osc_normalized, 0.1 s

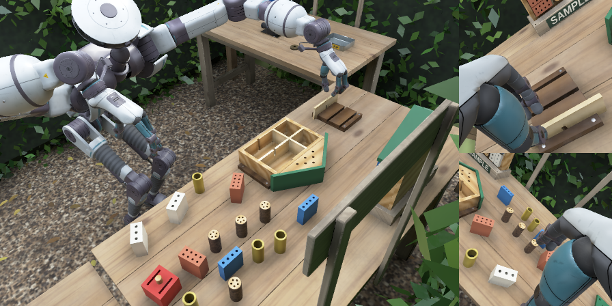R 585 -372 307, 0 0 -100, 100 0 0, 119, tips 21 -14 152, 30 130 154, 6 130 155. L 934 410 101, 0 0 -100, -95 31 0, 20, tips 22 -38 153, 30 -78 155, 6 -79 154. Camera 1230 -882 940, -40 62 -68, 87 49 -7

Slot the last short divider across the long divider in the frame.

[0.000, 0.000, 0.000, 0.000, 0.000, 0.000, -1.00, 0.000, 0.000, 0.000, 0.000, 0.000, 0.000, 0.000, 0.000, 0.000, -0.001, -0.001, -0.036, 0.000, 0.000, 0.000, 0.66, 0.000, 0.000, 0.000, 0.000, 0.000, 0.000, 0.000, 0.000, 0.000]
